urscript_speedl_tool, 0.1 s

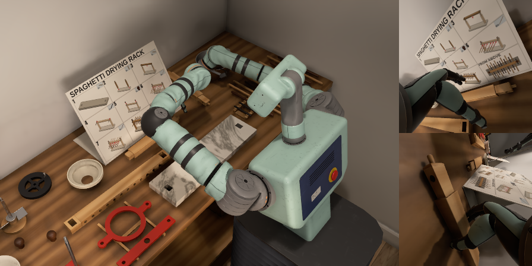R -43 1231 1466, -31 89 34, -74 0 -68, 52, tips 13 7 105, 18 72 105, 3 72 105. L -96 1107 1197, 0 100 0, 98 0 -20, 81, tips 13 10 103, 18 -89 104, 3 -90 105. Base. Camera 1250, 0 72 70, 100 -1 0

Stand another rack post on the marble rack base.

speedl(in_tool([0.008, 0.001, 0.001, 0.00, 0.00, 0.00]), a=5) # right
rq_move(92) # right
set_thumb([0.000, 0.000, 0.000]) # right
set_index([0.000, 0.000, 0.000]) # right
set_middle([0.000, 0.000, 0.000]) # right
speedl(in_tool([0.000, 0.000, 0.000, 0.00, 0.00, 0.00]), a=5) # left
rq_move(0) # left
set_thumb([0.000, 0.000, 0.000]) # left
set_index([0.000, 0.000, 0.000]) # left
set_middle([0.000, 0.000, 0.000]) # left
set_base([0.000, 0.000, 0.00])
